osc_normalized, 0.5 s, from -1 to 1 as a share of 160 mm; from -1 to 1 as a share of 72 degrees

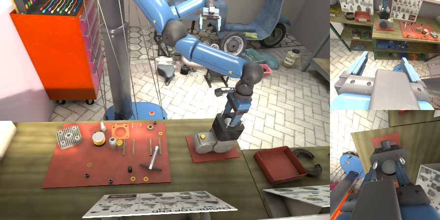R 671 -314 207, 0 2 -100, 57 -82 -1, 56. L 402 194 317, 33 -77 -54, -92 -39 -1, 94. Base. Camera 612 -946 803, -24 65 -72, 90 43 8

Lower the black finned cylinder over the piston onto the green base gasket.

[-0.036, 0.040, 0.065, 0.007, 0.003, -0.009, -0.24, 0.035, -0.026, 0.001, 0.003, 0.003, 0.000, -1.00, 0.000, 0.000, 0.000]
